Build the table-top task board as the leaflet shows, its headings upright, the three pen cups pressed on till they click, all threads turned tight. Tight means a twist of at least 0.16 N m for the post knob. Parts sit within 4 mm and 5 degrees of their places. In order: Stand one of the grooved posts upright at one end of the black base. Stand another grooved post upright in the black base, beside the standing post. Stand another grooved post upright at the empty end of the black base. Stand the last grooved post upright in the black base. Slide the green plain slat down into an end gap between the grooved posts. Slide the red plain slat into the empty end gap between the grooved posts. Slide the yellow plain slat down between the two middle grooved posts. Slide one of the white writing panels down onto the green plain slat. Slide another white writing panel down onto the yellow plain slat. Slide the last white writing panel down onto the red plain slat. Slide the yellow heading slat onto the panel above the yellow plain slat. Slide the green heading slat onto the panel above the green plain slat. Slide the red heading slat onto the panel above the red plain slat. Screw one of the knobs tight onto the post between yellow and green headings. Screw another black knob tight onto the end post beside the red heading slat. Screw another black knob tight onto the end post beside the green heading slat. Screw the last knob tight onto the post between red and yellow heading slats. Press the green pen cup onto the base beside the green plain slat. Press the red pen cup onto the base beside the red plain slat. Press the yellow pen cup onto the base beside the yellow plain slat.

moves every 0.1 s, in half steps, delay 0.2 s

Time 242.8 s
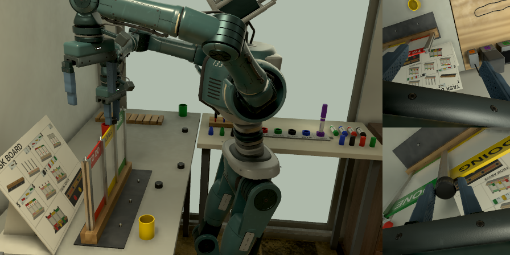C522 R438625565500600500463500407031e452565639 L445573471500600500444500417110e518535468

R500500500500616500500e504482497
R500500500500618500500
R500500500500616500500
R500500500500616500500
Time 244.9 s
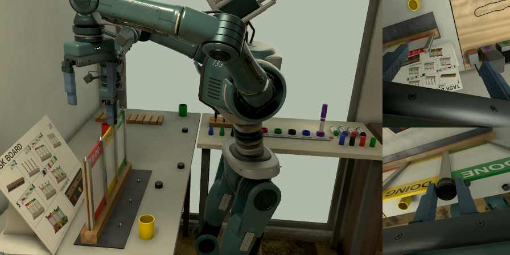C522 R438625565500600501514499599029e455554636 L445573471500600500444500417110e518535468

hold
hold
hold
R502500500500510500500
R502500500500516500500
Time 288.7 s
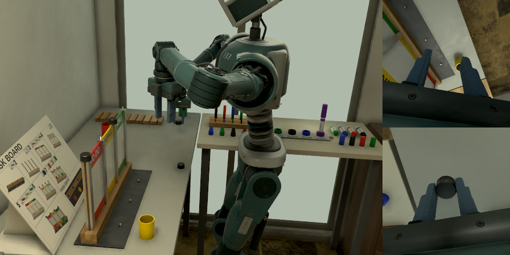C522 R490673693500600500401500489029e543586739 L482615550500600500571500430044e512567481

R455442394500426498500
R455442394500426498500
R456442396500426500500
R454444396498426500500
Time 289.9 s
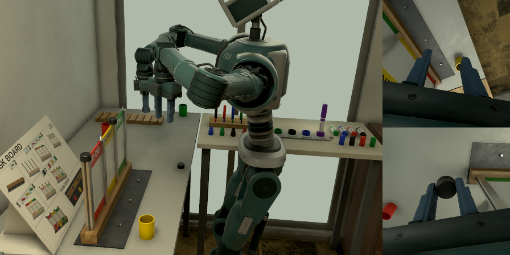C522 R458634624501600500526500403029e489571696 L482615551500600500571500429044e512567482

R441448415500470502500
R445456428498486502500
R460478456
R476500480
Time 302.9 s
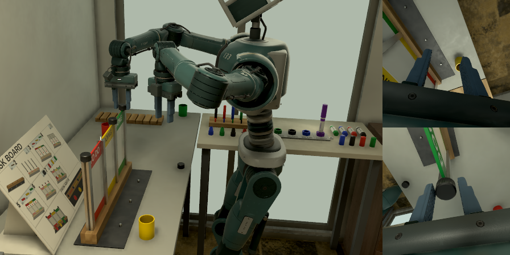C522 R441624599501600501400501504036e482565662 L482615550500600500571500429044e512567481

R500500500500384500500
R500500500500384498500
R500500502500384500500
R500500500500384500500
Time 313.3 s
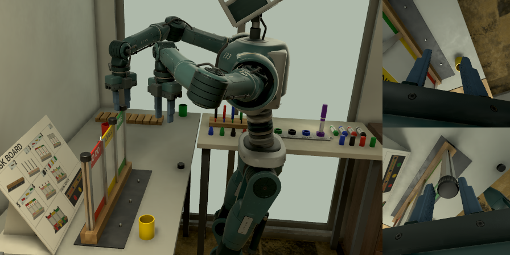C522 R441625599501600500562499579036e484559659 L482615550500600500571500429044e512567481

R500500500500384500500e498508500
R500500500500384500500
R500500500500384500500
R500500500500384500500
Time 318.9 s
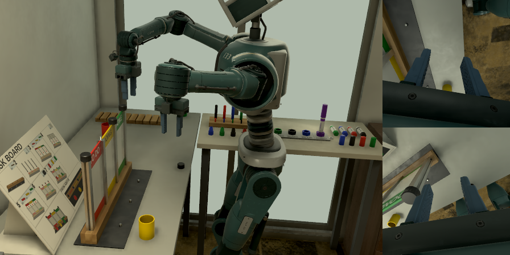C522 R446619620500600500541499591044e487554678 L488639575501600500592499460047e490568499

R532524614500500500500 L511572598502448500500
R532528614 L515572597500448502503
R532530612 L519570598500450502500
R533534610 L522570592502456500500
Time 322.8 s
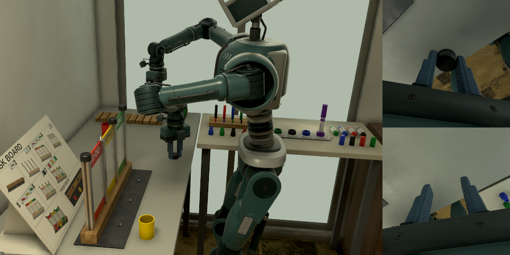C522 R466640685501600500541500591044e523566730 L490673601501600501578499563029e473592532

L458442422498408498500
L456440422500408500500
Re500500500 L458440420500406500500e552466424
L456442420498406500500
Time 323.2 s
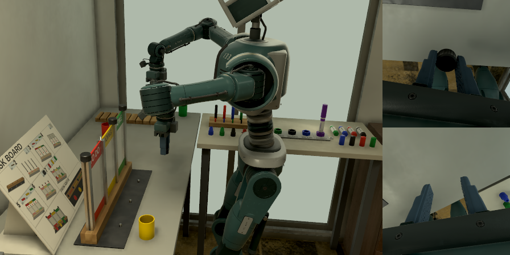C522 R466640685501600500541500591044e523566730 L480659584501600501517499599029e480584511

L452442423498408500500
L451440425500408500500
L451440427500408500500
L447440430500406500500e534478474
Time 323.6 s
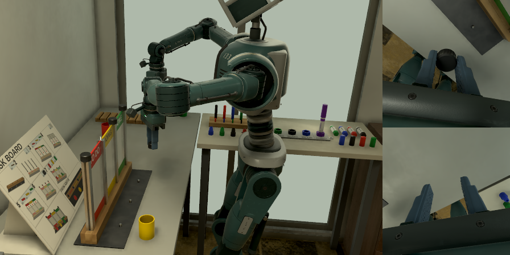C522 R466640685501600500541500591044e523566730 L470646566500600501447499585029e492578495

L443440431498406500500e527474481
L438438436498408500500
L433440439500408500500
L426442438500412500500
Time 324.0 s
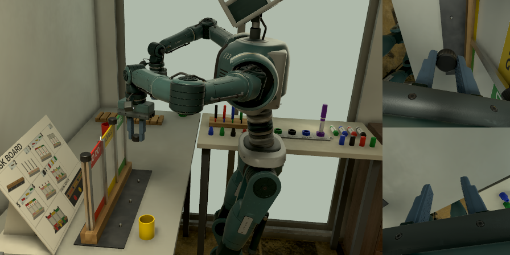C522 R466640685501600500541500591044e523566730 L458632551500600501404500529029e500574488

L424452438500430500500
L429466441500454500500
L452494458498476500500
L476516476
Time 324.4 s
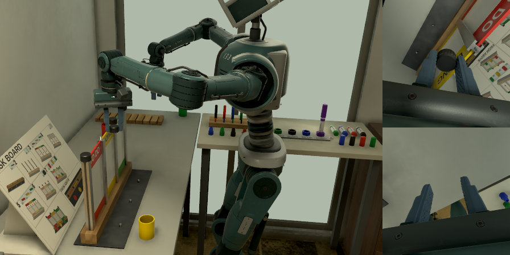C522 R466640685501600500541500591044e523566730 L442620537500600501406500466029e500571489

L490518492
hold
hold
L500500500500500500500
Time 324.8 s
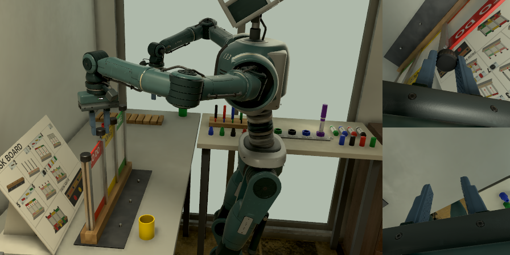C522 R466640685501600500541500591044e523566730 L434621530500600500410500456029e498571490

hold
L502504500
L502510502
L502512502
L500512500
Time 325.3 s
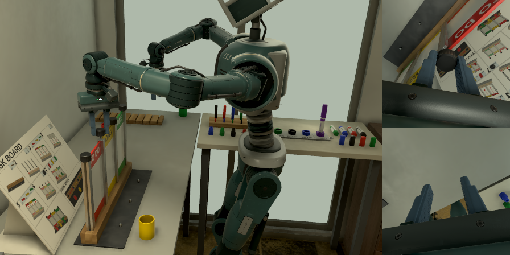C522 R466640685501600500541500591044e523566730 L434621531500600500410500456029e498571490

L500512500
L500510500
L500506500
L500500500
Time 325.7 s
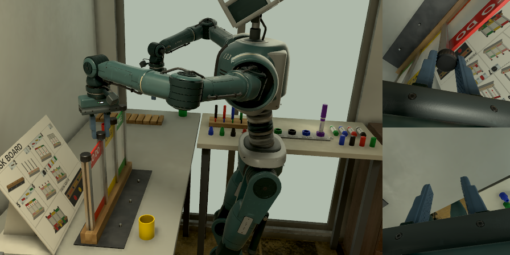C522 R466640685501600500541500591044e523566730 L435624531500600500410500456029e498572490

hold
hold
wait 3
L500500500500548500500
L500500500500594500500
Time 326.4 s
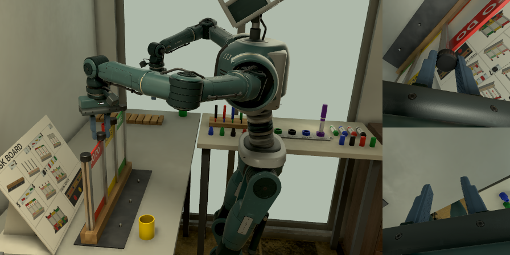C522 R466640685501600500541500591044e523566730 L435624531500600500410500456029e498572490

L500500500500608500500
L500500500500610500500
L500500500500612500500
L500500500500612500500e500498500
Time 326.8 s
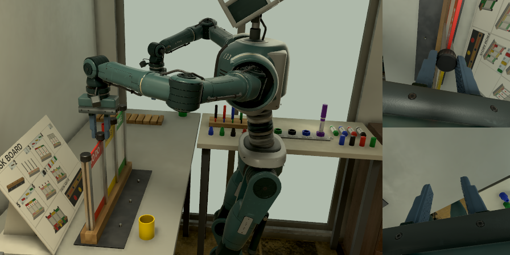C522 R466640685501600500541500591044e523566730 L435624531500600500402500521029e498573490

L500500500500612500500
L500500500500612500500
L500500500500612500500
L500500500500610500500
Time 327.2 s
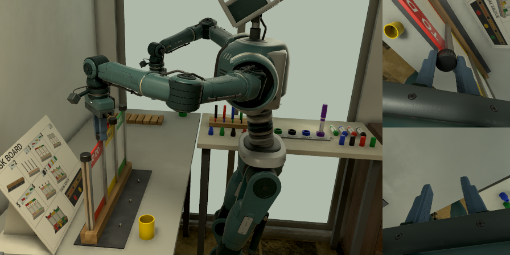C522 R466640685501600500541500591044e523566730 L435624531500600500452500588029e498573490

L500500500500610500500e500500500
L500500500500612500500
L500500500500612500500
L500500500500612500500
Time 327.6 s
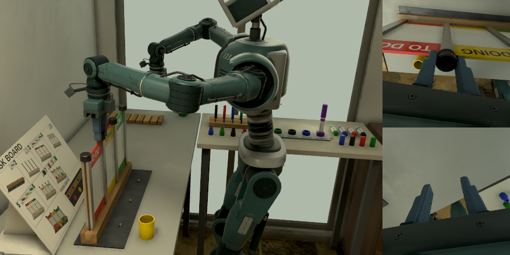C522 R466640685501600500541500591044e523566730 L435624531500600500534500594029e498574490

L500500500500612500500e500498500
L500500500500610500500
L500500500500610500500
L500500500500612500500
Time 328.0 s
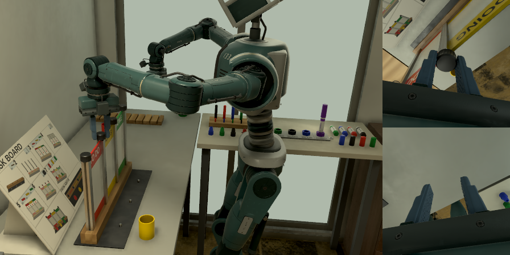C522 R466640685501600500541500591044e523566730 L435624531500600500593500537029e498575490

L500500500500612500500
L500500500500612500500e502494500
L500500500500612500500
L498500500500612500500
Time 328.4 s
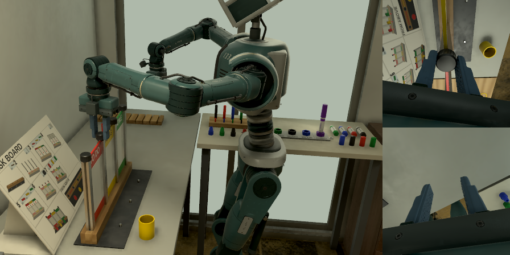C522 R466640685501600500541500591044e523566730 L435624531500600500589500455029e498576490

L498500500500612500500
L500500500500610500500
L500500502500612500500
L500500500500604500500
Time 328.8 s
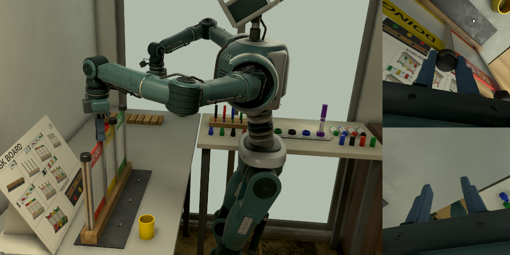C522 R466640685501600500541500591044e523566730 L435624531500600500525500403029e498575490

L500500500500564500500
hold
L500500500500504500500
hold
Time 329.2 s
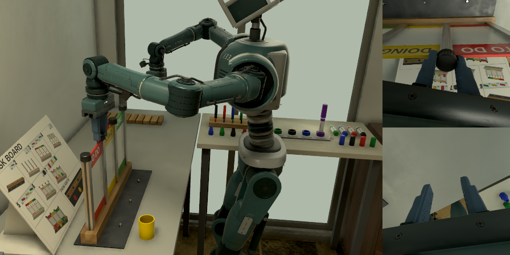C522 R466640685501600500541500591044e523566730 L435624531500600500465500406029e497576490

hold
L500500500500450500510e502490500
L500500500500402502507
L500500500500386500500
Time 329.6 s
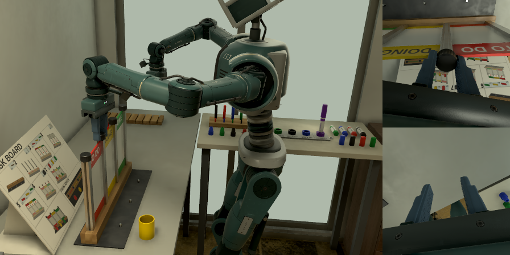C522 R466640685501600500541500591044e523566730 L435624531500600500469500405029e497576490

L500500500500384500500
L500500500500382500500
L500500500500384500500
L500500500500384500500e502492500
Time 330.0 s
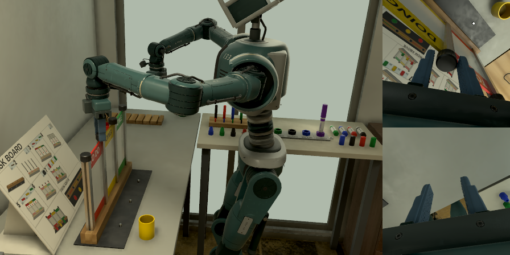C522 R466640685501600500541500591044e523566730 L435624531500600500553500415036e498575490

L500500500500384500500
L500500500500384500500
L500500500500384500500
L500500500500384502500
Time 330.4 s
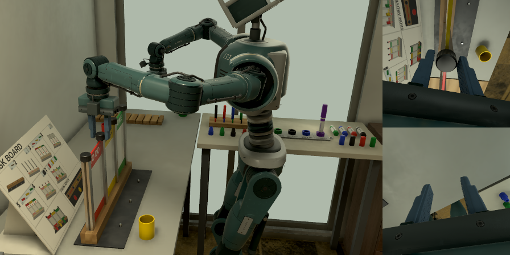C522 R466640685501600500541500591044e523566730 L435624531500600500599500487036e498575490

L500500500500384502500
L500500500500384500500e502492500
L500500500500384500500
L500498500500384500500
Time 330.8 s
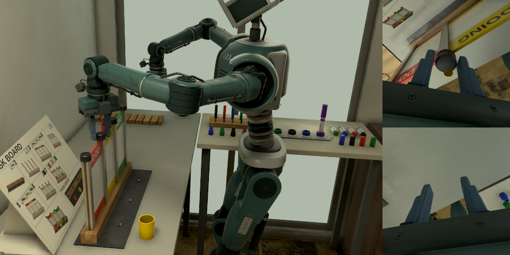C522 R466640685501600500541500591044e523566730 L435624531500600500573500569036e498575490

L502500500500384500500
L500500500500384500500
L500502500500384500500
L500502500500384500500e502492500
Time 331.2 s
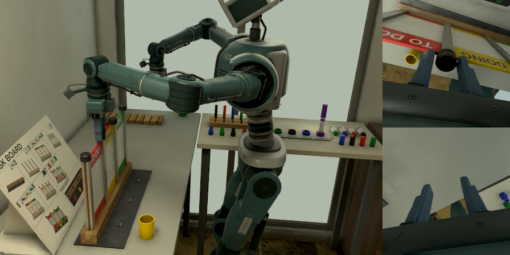C522 R466640685501600500541500591044e523566730 L435624531500600500493500600036e498574490

L500500500500384500500
L500498502500384500500
L500500500500384500500
L500500500500384500500
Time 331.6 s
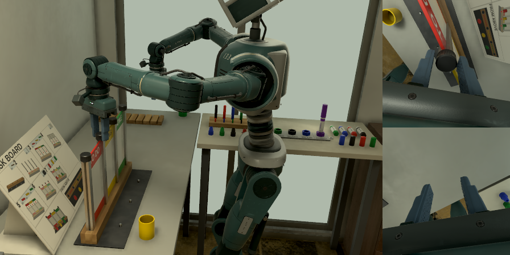C522 R466640685501600500541500591044e523566730 L435624531501600500418500557036e498573490

L500500500500382500500
L500500500500384500500e502492500
L500500500500400500489
L500500500500482500500
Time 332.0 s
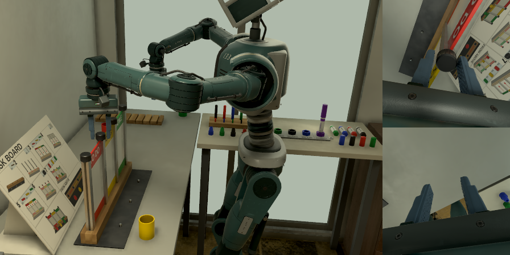C522 R466640685501600500541500591044e523566730 L435624531500600500404501473036e498573490

L500500500500570500500
L500500500500608500500
L500500500500616500500
L500500500500616500500e500500500
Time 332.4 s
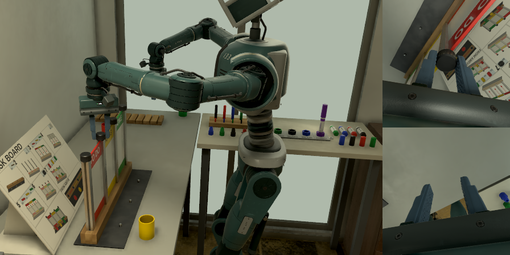C522 R466640685501600500541500591044e523566730 L435624531500600500402500479029e498573490

L500500500500616500500
L500500500500616500500
L500500500500616500500
L500500500500616500500e502496500
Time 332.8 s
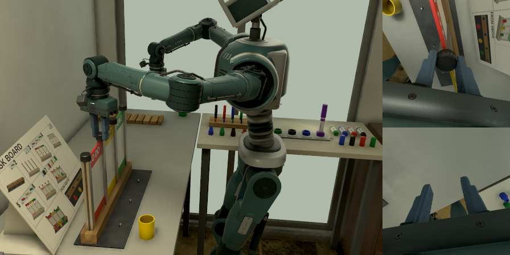C522 R466640685501600500541500591044e523566730 L435624531500600500422500562029e498573490

L500500500500616500500
L500500500500616500500
L500500500500618500500
L500500500500616500500
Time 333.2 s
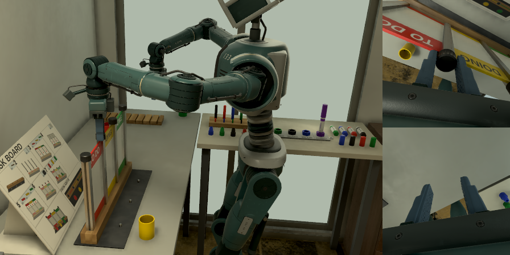C522 R466640685501600500541500591044e523566730 L435624531500600500499500600029e498573490

L500500500500616500500
L500500500500616500500e500498500
L500500500500616500500
L500500500500616500500
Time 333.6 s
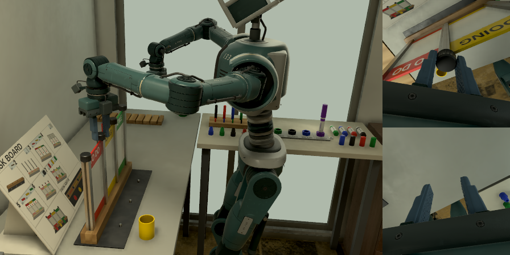C522 R466640685501600500541500591044e523566730 L435624531500600500577500564029e498575490

L500500500500616500500
L500500500500616500500
L500500500500616500500e500498500
L500500500500616500500
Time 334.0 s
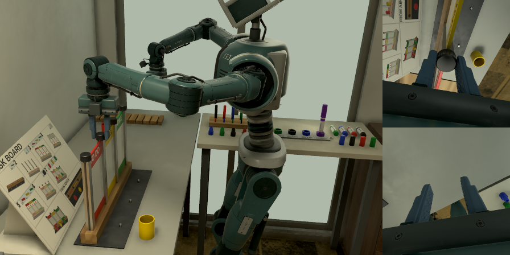C522 R466640685501600500541500591044e523566730 L435624531500600500598500481029e498575490

L500500500500616500500
L500500500500618500500
L500500500500616500500
L500500500500616500500e502494500
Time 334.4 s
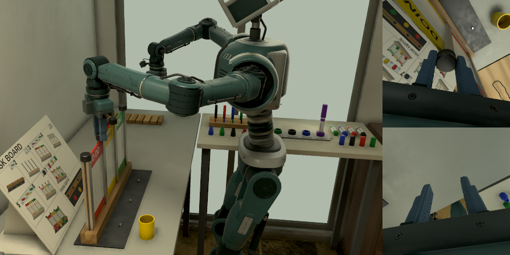C522 R466640685501600500541500591044e523566730 L435624531500600500548500412029e498576490

L500500500500608500500
L500500500500568500500
hold
hold
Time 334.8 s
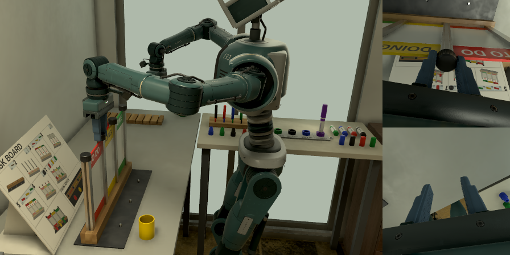C522 R466640685501600500541499591044e523567730 L435624531500600500469500405029e498575490

hold
L500500500500452500510
L500500500500402500507
L500500500500384500500
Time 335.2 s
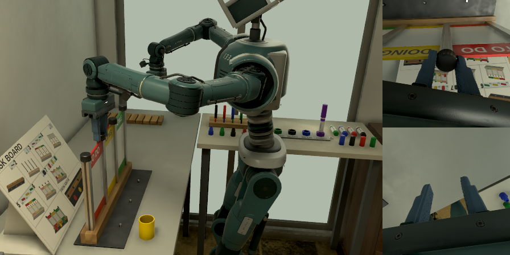C522 R466640685501600500541500591044e523566730 L435624531500600500470500405029e498575490

L500500500500384500500
L500500500500384500500
L500500500500384500500e502490500
L500500500500384500500
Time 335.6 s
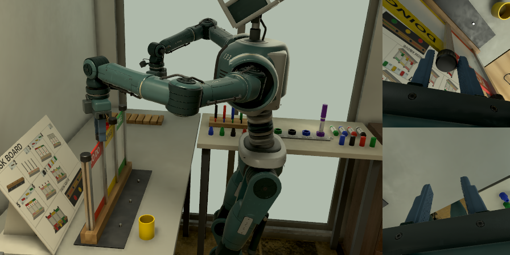C522 R466640685501600500541500591044e523566730 L435624531500600500553500415036e498576490

L500500500500384500500
L500500500500384500500
L500500500500384502500
L500500500500384502500
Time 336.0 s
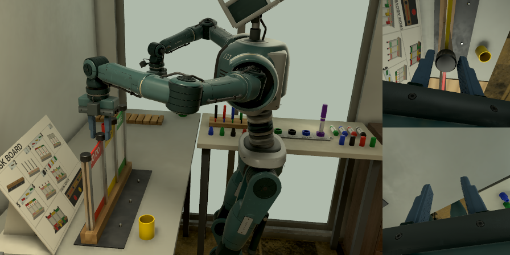C522 R466640685501600500541500591044e523566730 L435625531500600500599500487036e498575490

L500500500500384500500
L500500500500384500500e498490502
L500500500500384500500
L500498502500384500500
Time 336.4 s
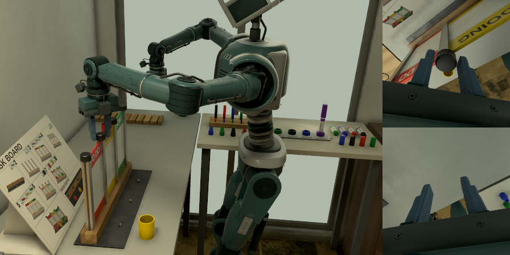C522 R466640685501600500541500591044e523566730 L435625531500600500572500569036e498575490

L500500500500384500500
L500502500500384500500
L500502500500384500500
L500500500500384500500e502494500
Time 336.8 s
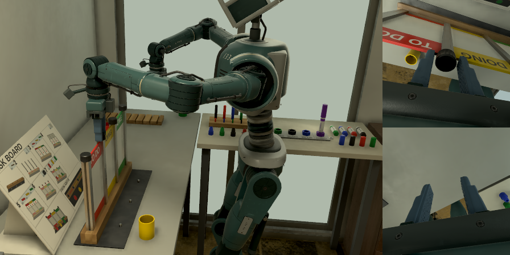C522 R466640685501600500541500591044e523566730 L435624531500600500492501600036e498574490

L500500500500384502500
L500498500500384502500
L500500500500384500500
L500500500500384500500e502492500
